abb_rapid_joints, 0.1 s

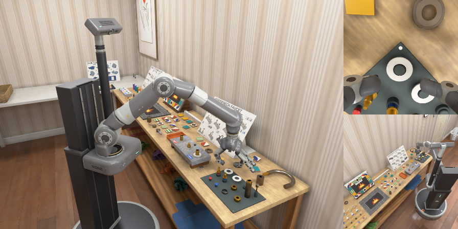R joints -25 44 -1 79 -17 66 2, 650 272 59, 1 0 -100, 100 8 1, 53, tips 0 -39 161, 30 125 157, 0 37 163, -30 124 157. Torso joints 622. Base. Camera 820 -846 822, -39 84 -39, 91 42 -1
MoveAbsJ [-25.2,44.1,-0.8,79.2,-17.4,66.0,1.7], vmax, fine, tool0;
g_MoveTo 52.6;
Set_thumb [0.0,-39.0,160.5];
Set_index [30.3,124.7,156.6];
Set_middle [0.0,36.9,162.6];
Set_ring [-30.3,124.4,157.0];
Set_torso [622.2];
Set_base [0.0,0.0,0.0];

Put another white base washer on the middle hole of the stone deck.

MoveAbsJ [-25.6,45.2,-1.3,79.6,-16.4,64.3,2.0], vmax, fine, tool0;
g_MoveTo 53.4;
Set_thumb [0.0,-38.5,160.0];
Set_index [30.3,124.5,156.9];
Set_middle [0.0,36.7,163.3];
Set_ring [-30.3,124.5,156.9];
